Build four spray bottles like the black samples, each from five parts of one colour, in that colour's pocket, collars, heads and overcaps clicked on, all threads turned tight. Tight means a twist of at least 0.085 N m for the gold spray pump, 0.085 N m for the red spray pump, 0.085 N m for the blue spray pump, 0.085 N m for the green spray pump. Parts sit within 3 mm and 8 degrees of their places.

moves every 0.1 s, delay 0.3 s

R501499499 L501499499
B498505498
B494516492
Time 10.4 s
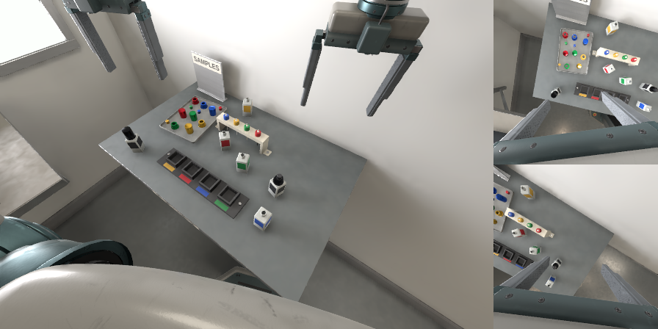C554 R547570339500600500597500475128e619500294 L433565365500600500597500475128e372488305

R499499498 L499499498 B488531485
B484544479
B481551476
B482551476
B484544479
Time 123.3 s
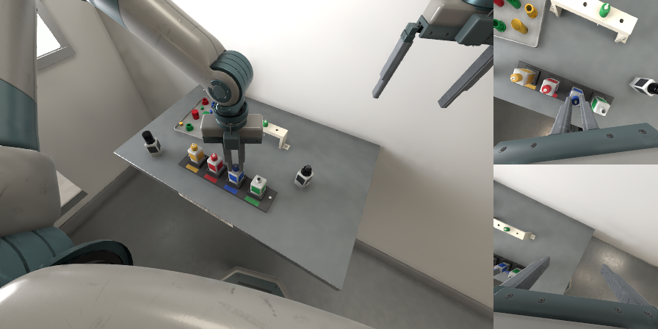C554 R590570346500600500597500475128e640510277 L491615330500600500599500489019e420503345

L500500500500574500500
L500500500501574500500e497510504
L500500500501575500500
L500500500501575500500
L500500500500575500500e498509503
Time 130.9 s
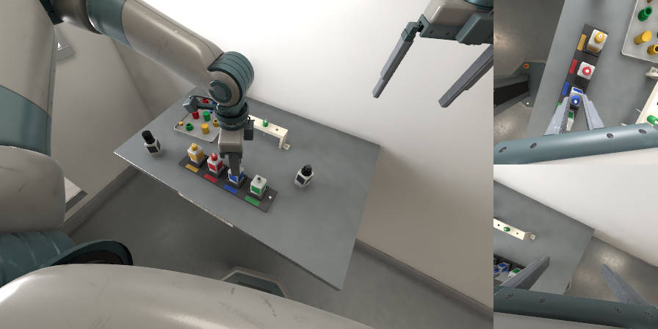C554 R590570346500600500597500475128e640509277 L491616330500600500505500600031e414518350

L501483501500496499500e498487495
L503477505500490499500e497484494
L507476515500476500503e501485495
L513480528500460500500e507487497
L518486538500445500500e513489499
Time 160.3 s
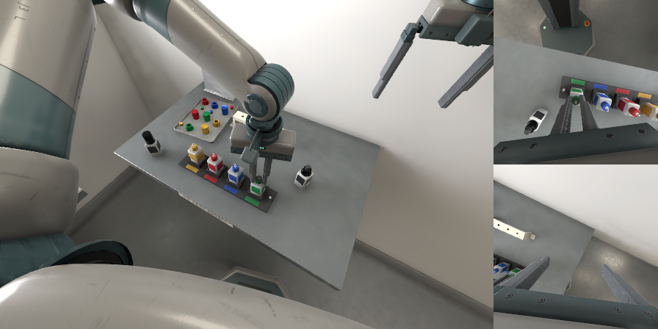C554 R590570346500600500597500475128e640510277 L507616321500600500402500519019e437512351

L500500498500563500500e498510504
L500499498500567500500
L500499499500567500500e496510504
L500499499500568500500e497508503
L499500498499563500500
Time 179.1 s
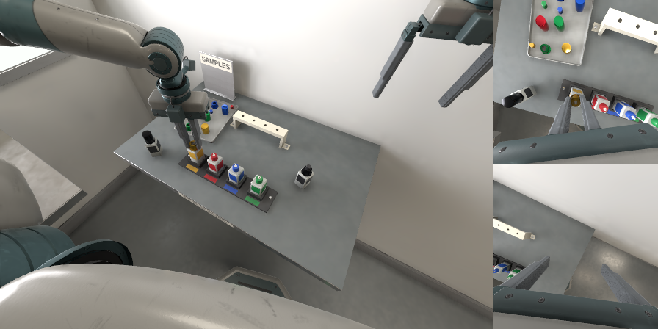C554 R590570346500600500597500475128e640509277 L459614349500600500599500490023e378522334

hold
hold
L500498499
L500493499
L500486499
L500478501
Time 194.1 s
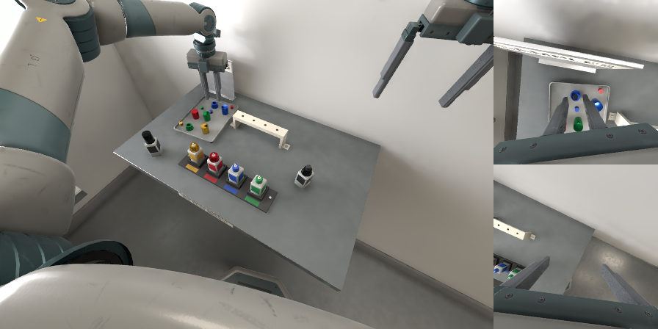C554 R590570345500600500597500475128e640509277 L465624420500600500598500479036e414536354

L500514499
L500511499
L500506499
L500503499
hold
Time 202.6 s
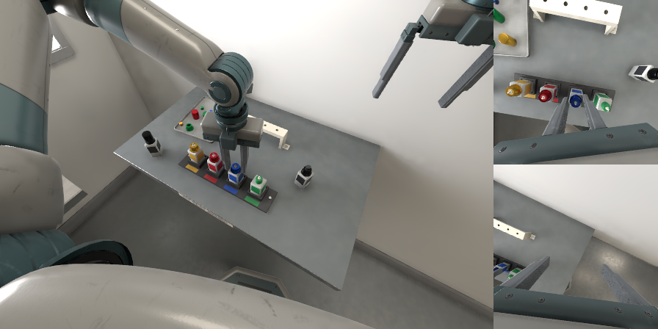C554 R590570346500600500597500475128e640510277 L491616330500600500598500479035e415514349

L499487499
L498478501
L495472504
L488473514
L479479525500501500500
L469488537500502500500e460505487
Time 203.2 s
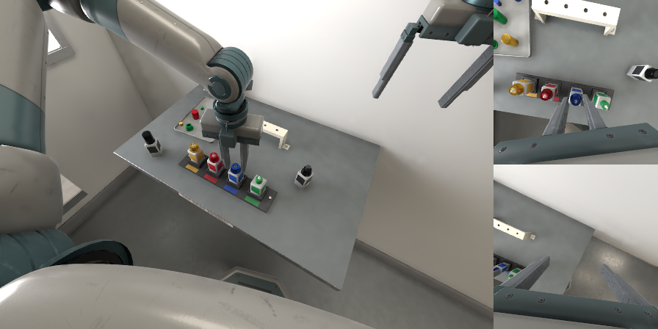C554 R590570346500600500597500475128e640510277 L490613330500600500598500479035e414512348

L462497546e456513487
L457503551500503500500e458517487
L456507552501503500500e461520488
L456509552501503500500e464519488
L456510552501503500500e471519490
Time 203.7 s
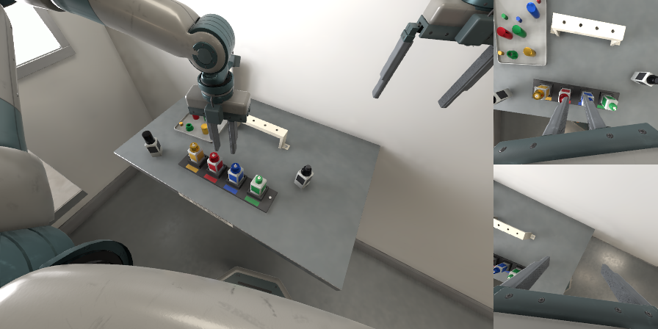C554 R590570346500600500597500475128e640510277 L482606341500600500597500477035e401511343

L456510553501503501500
L456511553501503501500
L457512553
L458514551501502500500
L461518547501502500500e493516500
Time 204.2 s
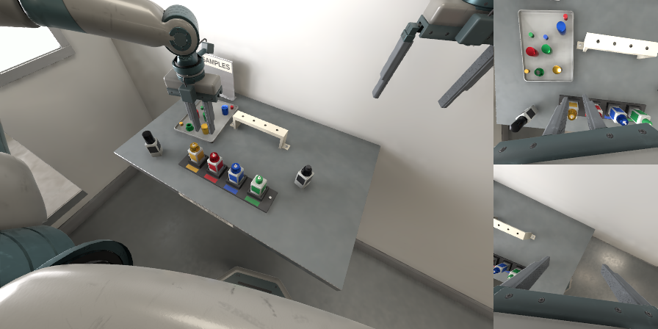C554 R590570346500600500597500475128e640510277 L465609363501600499596499473035e386519338

L466522540501502501500
L476524529501502501500
L486523517
L494519508
L498513502
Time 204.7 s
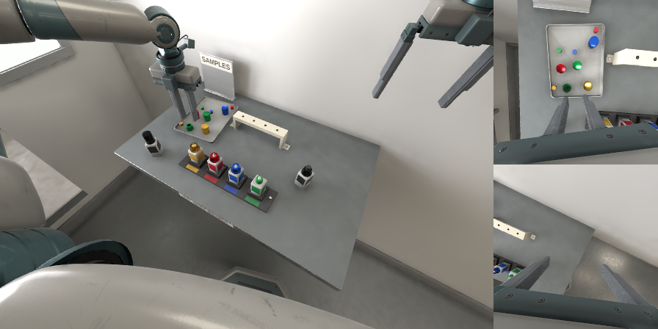C554 R590570346500600500597500475128e640510277 L448616383501600499595499470035e380526336

L500507500
hold
hold
hold
hold
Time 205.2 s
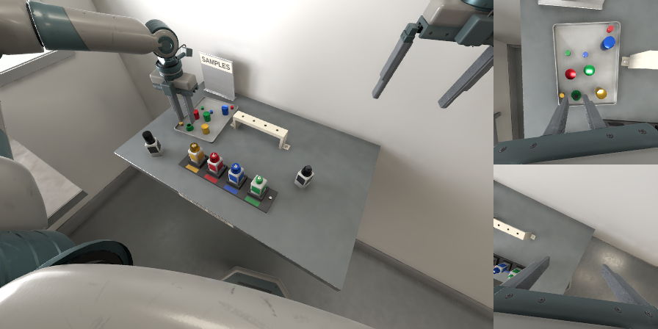C554 R590570346500600500597500475128e640510277 L444624388500600499595500469035e380531337

L501502499
L501506499
L501511499
L500515499
L500516499
L500515499
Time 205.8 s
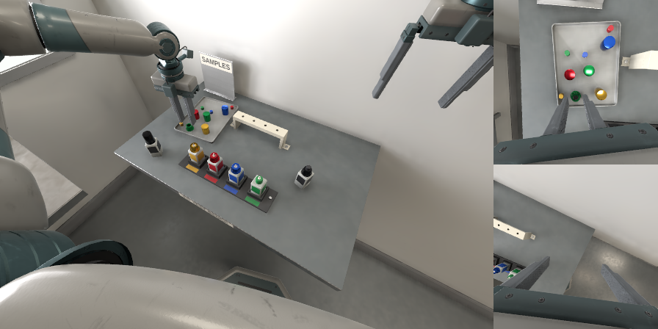C554 R590570346500600500597500475128e640510277 L445625388500600500595500469035e381531338

L500510499
L500507499
L500503499
hold
hold
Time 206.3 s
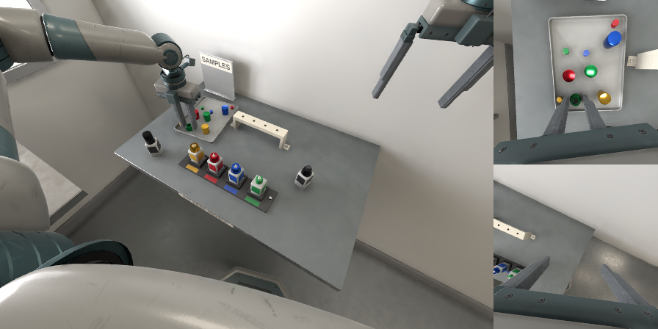C554 R590570346500600500597500475128e640510277 L445631388500600500595500469035e381534339

L500499499500500500465
hold
hold
hold
L500498499
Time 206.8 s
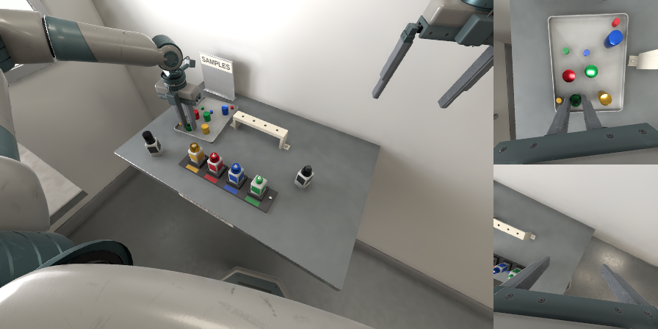C554 R590570346500600500597500475128e640510277 L445632388500600500595500469022e382535339

L500493498
L501485498e501492499
L504472494e500486497
L510462489e501479496
L520458477
L530460467
L538467457
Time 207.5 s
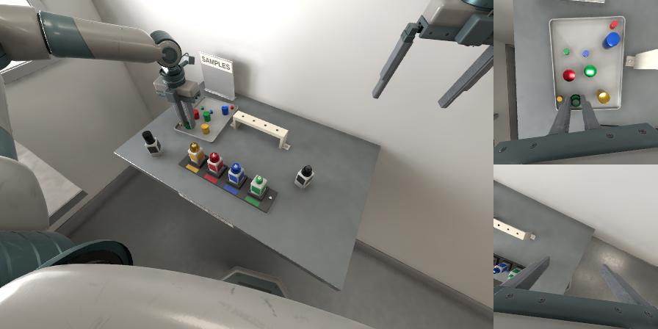C554 R590570346500600500597500475128e640510277 L445628388500600500595500469023e381532338

L543474452
L545480449e521481508
L546484448e526481510
L547485448e530479511
L547486448
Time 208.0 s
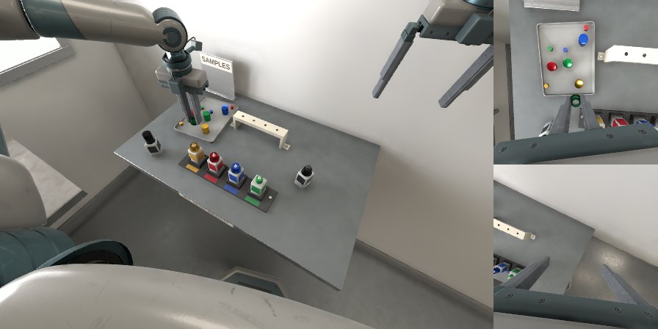C554 R590570346500600500597500475128e640510277 L457613375500600500595500469023e383524338

L547486448
L547486448
L547486448
L547486447e550478511
L547487447e555477509
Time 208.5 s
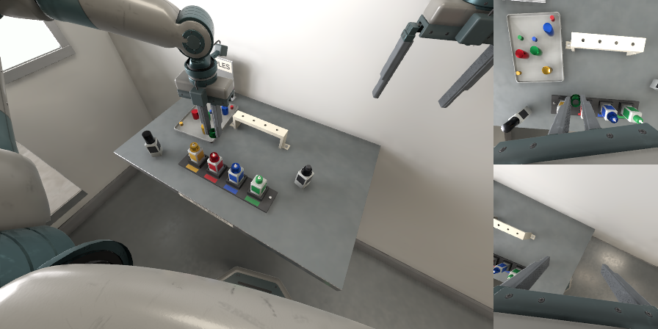C554 R590570346500600500597500475128e640510277 L475607355500600500595501469023e395515342

L546489448
L544494450
L540501455
L530509466
L519515478
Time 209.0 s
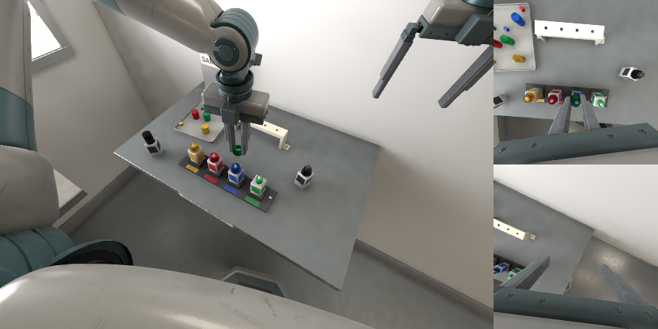C554 R590570346500600500597500475128e640510277 L495602334500600500595501469023e416506346

L509515489
L503512495
hold
hold
hold
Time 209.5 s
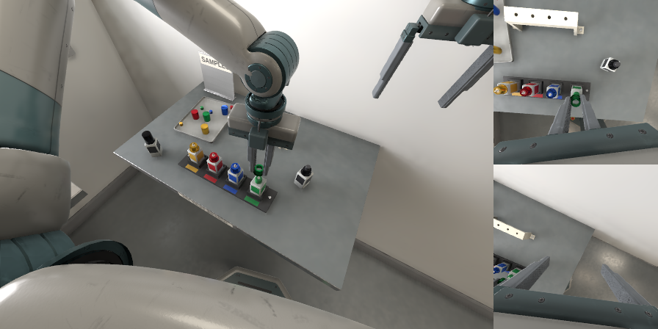C554 R590570346500600500597500475128e639510277 L506605321499600500595500469023e433505348

L499500499
hold
hold
hold
hold
L498500499
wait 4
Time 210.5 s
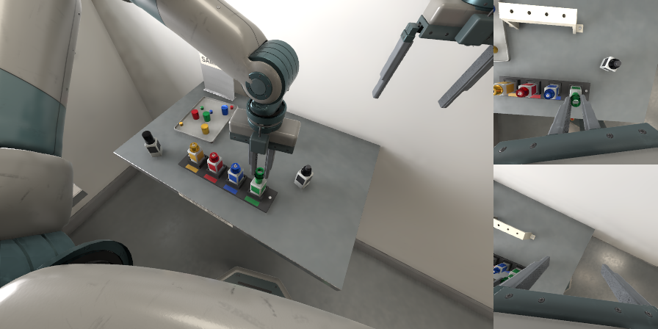C554 R590570346500600500597500475128e639510277 L507607321500600500595500469023e434506349

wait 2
L499502499
L499504500
L499508500
L499510500
L499510499
L499508499
L499506499
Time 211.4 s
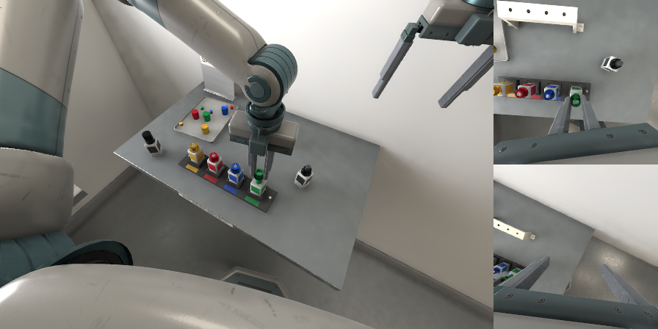C554 R590570346500600500597500475128e640510277 L506609321500600500595500469023e434507349

L499505499
L499504499
L499504499
Le502500500
hold
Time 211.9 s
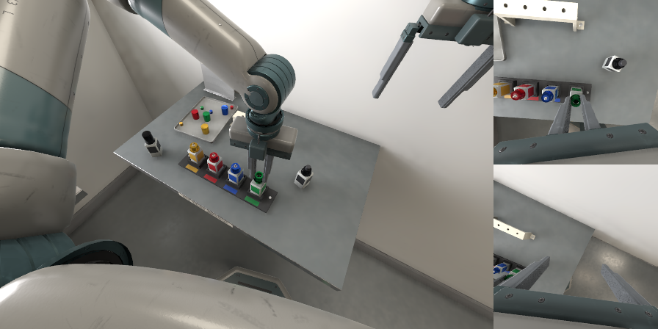C554 R590570346500600500597500475128e639510277 L506613321500600500595500469023e435509350

hold
hold
L499502499
L499506499
L499509499
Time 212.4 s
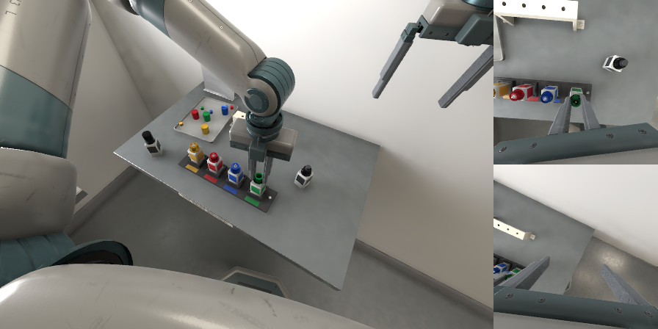C554 R590570346500600500597500475128e639510277 L506614321500600500595500469023e436509350

L499511499
L499511499
L499512499
hold
L499510500500500500500
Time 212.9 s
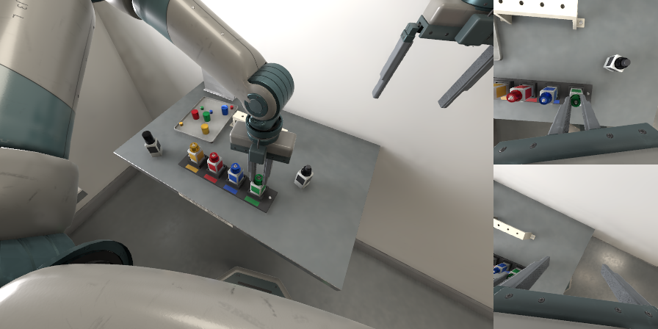C554 R590570346500600500597500475128e640510277 L507616321500600500595500469023e437511351

L499505499
L499501499
L499496499
L499493499
L499492499
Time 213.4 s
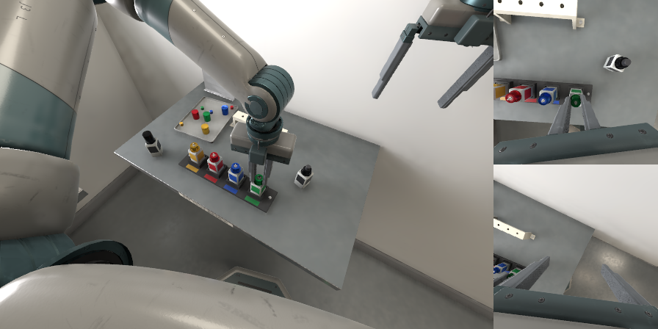C554 R590570346500600500597500475128e640510278 L507616321500600500595500468023e437511352

hold
hold
hold
hold
hold
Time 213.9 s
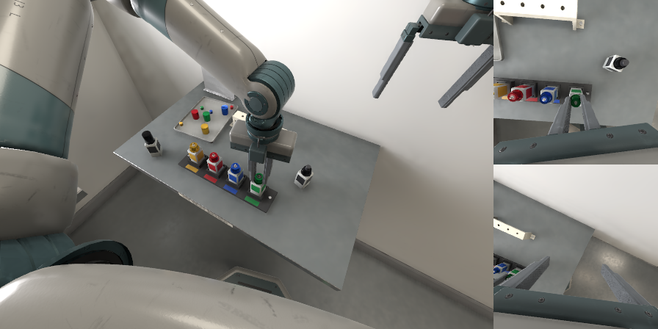C554 R590570346500600500597500475128e639510277 L507614321500600500595500469023e437510351

hold
L499503499
L499506499
hold
L499503499500500500512
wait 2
